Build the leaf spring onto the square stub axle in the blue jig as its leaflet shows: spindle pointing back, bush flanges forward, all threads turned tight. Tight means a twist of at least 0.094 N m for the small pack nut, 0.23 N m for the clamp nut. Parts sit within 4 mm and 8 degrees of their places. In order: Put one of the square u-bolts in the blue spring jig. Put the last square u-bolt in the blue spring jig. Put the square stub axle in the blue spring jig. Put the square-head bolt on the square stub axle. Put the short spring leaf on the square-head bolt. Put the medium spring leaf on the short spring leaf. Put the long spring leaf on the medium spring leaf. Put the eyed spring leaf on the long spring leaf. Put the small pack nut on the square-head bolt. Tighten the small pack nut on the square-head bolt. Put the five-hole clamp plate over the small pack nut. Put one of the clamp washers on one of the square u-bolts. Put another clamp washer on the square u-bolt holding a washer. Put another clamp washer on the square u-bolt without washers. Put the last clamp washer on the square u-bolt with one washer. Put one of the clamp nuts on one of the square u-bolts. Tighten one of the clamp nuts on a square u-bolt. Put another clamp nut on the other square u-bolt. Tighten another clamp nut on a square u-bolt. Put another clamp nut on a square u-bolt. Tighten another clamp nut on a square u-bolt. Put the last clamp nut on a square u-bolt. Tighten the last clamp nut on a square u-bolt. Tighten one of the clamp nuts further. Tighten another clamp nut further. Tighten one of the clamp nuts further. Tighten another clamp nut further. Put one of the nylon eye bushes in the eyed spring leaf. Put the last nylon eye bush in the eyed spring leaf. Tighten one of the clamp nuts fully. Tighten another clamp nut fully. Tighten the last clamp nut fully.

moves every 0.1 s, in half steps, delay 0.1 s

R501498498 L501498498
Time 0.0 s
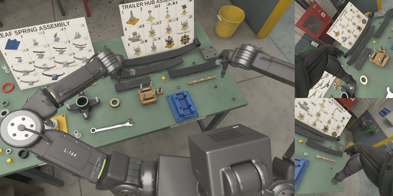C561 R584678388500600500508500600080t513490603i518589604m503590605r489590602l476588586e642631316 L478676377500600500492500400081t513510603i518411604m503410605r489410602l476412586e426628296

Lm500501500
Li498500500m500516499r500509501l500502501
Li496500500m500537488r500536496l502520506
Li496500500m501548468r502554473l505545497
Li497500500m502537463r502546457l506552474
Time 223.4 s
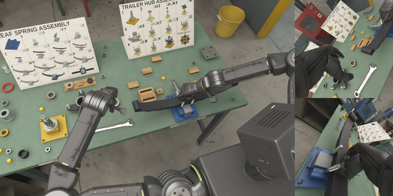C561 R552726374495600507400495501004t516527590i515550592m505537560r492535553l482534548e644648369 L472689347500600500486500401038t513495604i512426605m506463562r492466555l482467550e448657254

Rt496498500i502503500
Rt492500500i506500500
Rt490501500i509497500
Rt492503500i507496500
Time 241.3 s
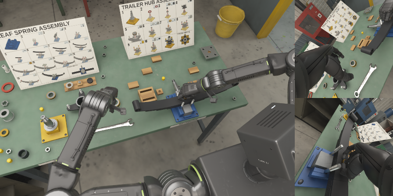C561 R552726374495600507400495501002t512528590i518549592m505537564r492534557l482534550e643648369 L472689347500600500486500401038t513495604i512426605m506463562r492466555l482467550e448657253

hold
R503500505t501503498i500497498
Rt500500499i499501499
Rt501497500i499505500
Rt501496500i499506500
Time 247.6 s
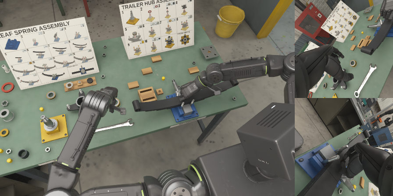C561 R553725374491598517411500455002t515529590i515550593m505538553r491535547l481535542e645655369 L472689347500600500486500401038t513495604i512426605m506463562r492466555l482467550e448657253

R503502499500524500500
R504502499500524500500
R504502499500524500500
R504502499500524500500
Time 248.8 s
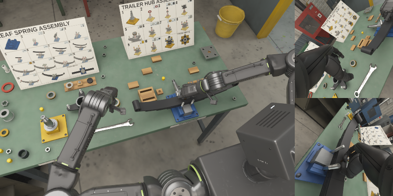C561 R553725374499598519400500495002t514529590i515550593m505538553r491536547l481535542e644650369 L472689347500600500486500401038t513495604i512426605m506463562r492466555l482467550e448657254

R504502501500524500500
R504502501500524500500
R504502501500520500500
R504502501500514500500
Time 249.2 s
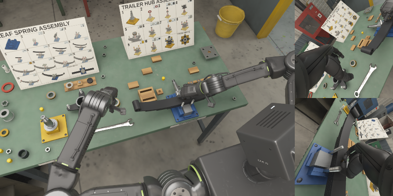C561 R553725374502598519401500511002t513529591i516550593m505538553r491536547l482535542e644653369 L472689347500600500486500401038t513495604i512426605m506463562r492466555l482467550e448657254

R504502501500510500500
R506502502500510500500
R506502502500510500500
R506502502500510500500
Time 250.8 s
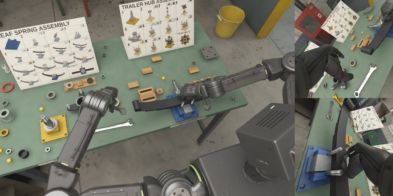C561 R553725374506598518404500528002t512529591i516550593m505538553r491536547l482535542e643656370 L472689347500600500486500401038t513495604i512426605m506463562r492466555l482467550e448657254

Rt500498500
R507504504500500500500t500497500i500502500
R506502502502496501500t500496501i500501500
R504502501t500494500i499504500m500500501r500499501l500499501
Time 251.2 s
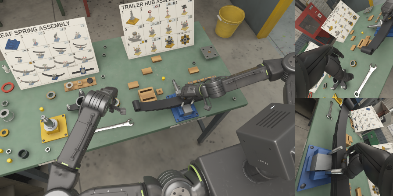C561 R553726374505598518404500528005t512528591i516553592m505538553r491536547l482535542e644656369 L472689347500600500486500401038t513495604i512426605m506463562r492466555l482467550e448657254

Rt501496500i499504500m500499505r500500503l501498502
Ri499504500m500498506r500499503l500499503
Rt502499500i498503500m500499506r500498504l501498504
Rt501500500m500500505r500498505l500499505
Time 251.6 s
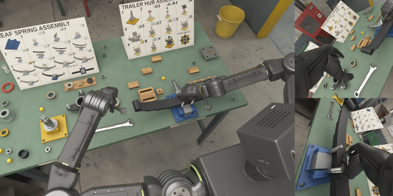C561 R554726374505598519404500527010t513523591i515556591m505537557r491536549l482534544e644657369 L472689347500600500486500401038t513495604i512426605m506463562r492466555l482467550e448657254

Rt501500500i498502500r500499504
Ri499501500r500500503
Rm500500501l501500501
Rr500500501l501500501
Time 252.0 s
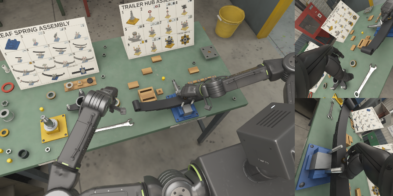C561 R554726375505598519404500527011t514523591i514558591m505536562r491534555l482533549e644657369 L472689347500600500486500401038t513495604i512426605m506463562r492466555l482467550e448657254

Ri499500501r500500501
Ri499499501
R503498499500498500500
R501498498500488500500
R501498498500476500500i499499500
R501500498498466499500e501472498
R503498497498462499500
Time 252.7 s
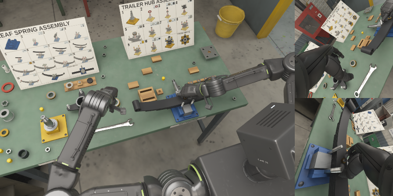C561 R553726375504598519402500521011t514523591i514557592m505536562r491534555l482533550e644656369 L472689347500600500486500401038t513495604i512426605m506463562r492466555l482467550e448657253

R501498496498462499500
R501498498500462500500
R500496500500462500500i500499500
R500496500500464500500e494486500
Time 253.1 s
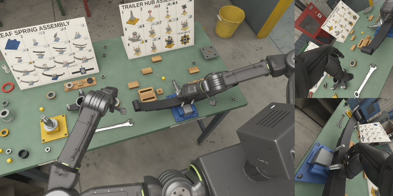C561 R553726374500598519400500497011t514523591i514556592m505536562r491534555l482533550e644650369 L472689347500600500486500401038t513495604i512426605m506463562r492466555l482467550e448657253

R501496498500476500500
hold
R503500499
R503500499
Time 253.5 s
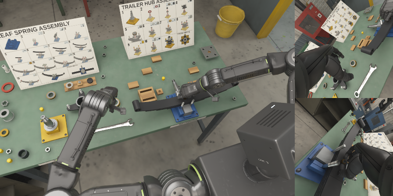C561 R553726374497598518402500481010t514523591i514556592m505536562r491534555l482533550e643648369 L472689347500600500486500401038t513495604i512426605m506463562r492466555l482467550e448657253

hold
Rt500502500i500497500
Rt501505500i501495500
Ri501495500
Ri501494500
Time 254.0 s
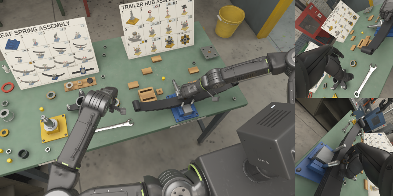C561 R553726374497598518402500481008t514524591i515553592m505536562r491534555l482533550e643648369 L472689347500600500486500401038t513495604i512426605m506463562r492466555l482467550e448657253

Rt500502500i500499500
Ri500500499
Rt499497499i500497498
Rt500507495i502488493m500500499r500500499l500500499
Rt502517489i504479487m500500497r500500497l500500498
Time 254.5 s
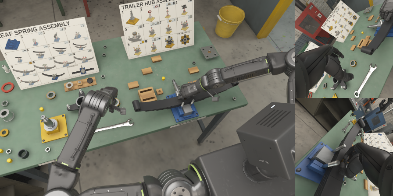C561 R553726374497598518402501481003t515528591i515552592m505536562r491534555l482533550e643648369 L472689347500600500486500401038t513495604i512426605m506463562r492466555l482467550e448657253

Rt504523485i506476481
Rm500500497l501500498
Rt504524484i506475480m500500497r500500498l501501498
Rr500500498
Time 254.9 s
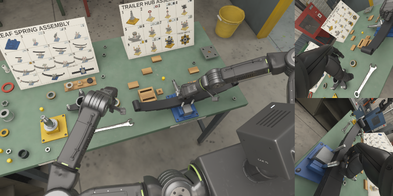C561 R553725374497598518402501481002t515528590i515550592m506536559r492534553l482533548e643648369 L472689347500600500486500401038t513495604i512426605m506463562r492466555l482467550e448657253

Ri506475479m500500497r500500498l500500498
Rr500500498l500500498
hold
Rm500500498r500500498l500500498
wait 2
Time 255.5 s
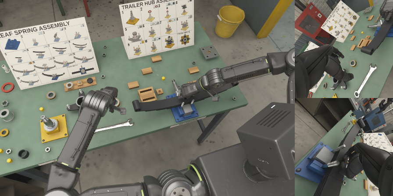C561 R553725374497598518402501481001t515529590i515550592m506536555r492534550l482533545e643648369 L472689347500600500486500401038t513495604i512426605m506463562r492466555l482467550e448657253

Rm500501499r500501499l500501499
hold
hold
hold
Rr500501499l500501499
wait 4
R504502499499508502500
R505504497501514503500
R505504497501520503500
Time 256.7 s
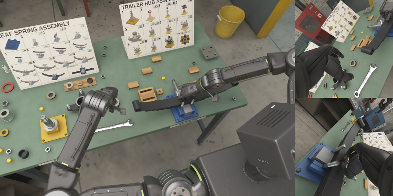C561 R553725374497598518401500483002t515529590i515550592m506537553r492535547l482535542e643648369 L472689347500600500486500401038t513495604i512426605m506463562r492466555l482467550e448657253

R505504497500522500500e504510501
R505504497500522500500
R504504499500522500500
R504504499500524500500
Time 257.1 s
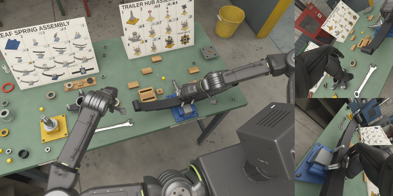C561 R553725374499598519400500496002t513529590i515550592m506537553r492535547l482535542e644649369 L472689347500600500486500401038t513495604i512426605m506463562r492466555l482467550e448657253

R504504499500524500500
R504504499500524500500
R506504500500522500500
R506504500500518500500
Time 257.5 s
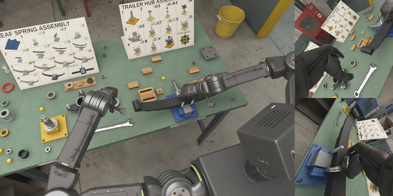C561 R553725374501598519400500508002t512529590i516550592m506537553r492535547l482535542e644653369 L472689347500600500486500401038t513495604i512426605m506463562r492466555l482467550e448656254

R506504502500514500500
R506504502500510500500
R504500499500500500500
hold
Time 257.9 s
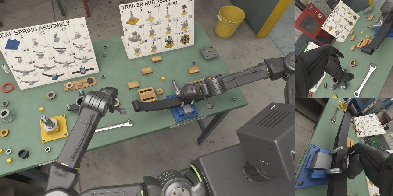C561 R553725374503598519401500517002t511529590i516550592m506537553r492535547l482535542e645655369 L472689347500600500486500401038t513495604i512426605m506463562r492466555l482467550e448656254

hold
hold
hold
R504500501500494500500t508522485i505476481r500501500
R506502502500490500500t504511494i502488493
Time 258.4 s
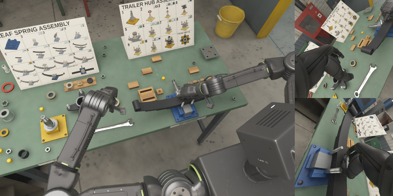C561 R553725374503598519401500515002t511529590i516550593m506537553r492535547l482535542e645655369 L472689347500600500486500401038t513495604i512426605m506463562r492466555l482467550e448657254

R506502502500486500500t500499500i500500501r500499500
R506502502500484500500i499501500r500499500
R504502499500484500500t498497500i497502500
R504500499500488500500t499496500i499502499
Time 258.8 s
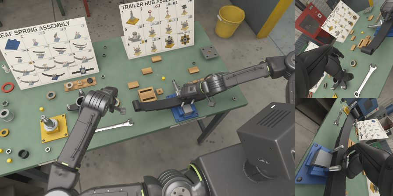C561 R553726374501598519400500506003t512529590i516552593m506537553r492535547l482535542e645653369 L472689347500600500486500401038t513495604i512426605m506463562r492466555l482467550e448657253

Rt500495500i500504499
Rt501495500i499505499m500499504r500500503l501498502
R503500499500498500500t502497501m500500505r500499503l500498504
R503498499i498501500m500500505r500499506l500499503
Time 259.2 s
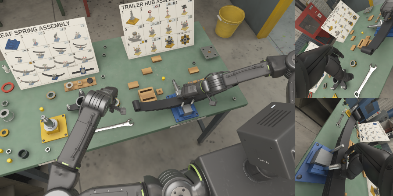C561 R553726374500598519400500502010t512524590i515556592m506537555r492535548l482534543e645652369 L472689347500600500486500401038t513495604i512426605m506463562r492466555l482467550e448657253

R501484498t502500501i499499500m500500505l500499505
R503470499m500500504
R503456499t501500500r500500502
R503454499m500500502r500500502
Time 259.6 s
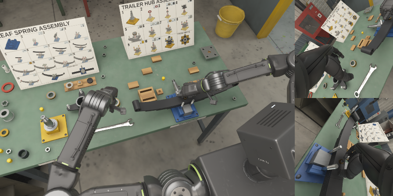C561 R553723374500598519400500501010t514523591i514556592m506537561r492534553l482532548e645650369 L472689347500600500486500401038t513495604i512426605m506463562r492466555l482467550e448657253

R501466498l500500501
R501482498
hold
R503498499
